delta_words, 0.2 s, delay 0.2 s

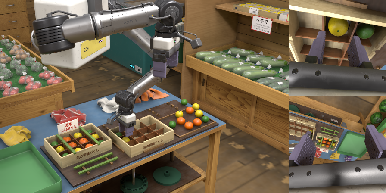R 64 410 1056, 0 100 0, -40 0 -92, 94. L -93 923 1524, 0 100 0, -59 0 81, 44. Base. Camera 1019, 0 44 90, 100 0 0

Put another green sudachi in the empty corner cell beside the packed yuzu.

R right 0 L right 74 up 15 away 54 tipaway 0 B500500500
